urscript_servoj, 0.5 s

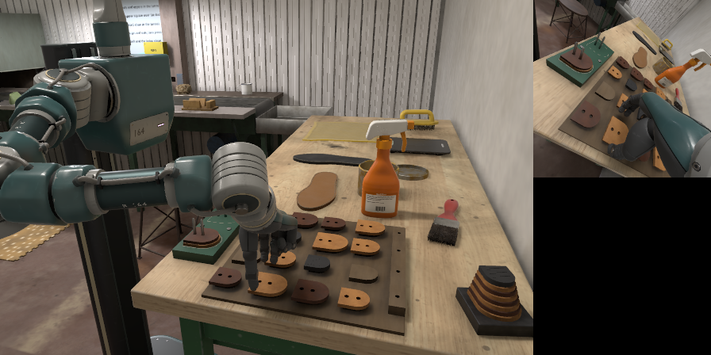R joints 70 57 -70 87 113 -80 -72, 519 -208 946, 0 -1 -100, -13 99 -1, 62, tips 15 8 125, 24 86 125, 7 86 126, -10 40 66, -22 39 59. Torso joints 695. Camera 781 -703 1314, -42 84 -35, 90 44 -3
servoj([1.2190, 0.9889, -1.2149, 1.5189, 1.9752, -1.3953, -1.2489])
rq_move(89)
set_thumb([0.015, 0.008, 0.125])
set_index([0.024, 0.086, 0.125])
set_middle([0.007, 0.086, 0.126])
set_ring([-0.010, 0.040, 0.066])
set_little([-0.022, 0.039, 0.059])
set_torso([0.695])

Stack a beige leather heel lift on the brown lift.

servoj([1.2126, 0.9861, -1.2623, 1.4993, 1.9816, -1.3533, -1.2882])
rq_move(125)
set_thumb([0.015, 0.014, 0.125])
set_index([0.024, 0.079, 0.125])
set_middle([0.007, 0.078, 0.126])
set_torso([0.694])
